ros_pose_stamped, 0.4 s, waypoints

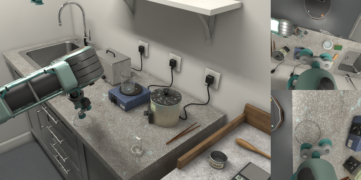R 517 -77 70, 32 10 -94, 87 36 33, 40. L 452 77 523, 0 0 -100, 0 100 0, 40. Camera 112 -917 735, 54 66 -52, 77 -64 0
right_pose: {position: {x: 0.5167, y: -0.0768, z: 0.0702}, orientation: {x: 0.551, y: 0.817, z: 0.133, w: 0.107}}
right_gripper: {position: 0.0400}
left_pose: {position: {x: 0.4519, y: 0.0774, z: 0.5230}, orientation: {x: 0.000, y: -1.000, z: 0.000, w: 0.000}}
left_gripper: {position: 0.0400}

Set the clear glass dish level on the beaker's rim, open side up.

right_pose: {position: {x: 0.4976, y: -0.0643, z: 0.0604}, orientation: {x: 0.567, y: 0.805, z: 0.143, w: 0.102}}
left_pose: {position: {x: 0.4523, y: 0.0767, z: 0.5233}, orientation: {x: 0.000, y: -1.000, z: 0.000, w: 0.000}}
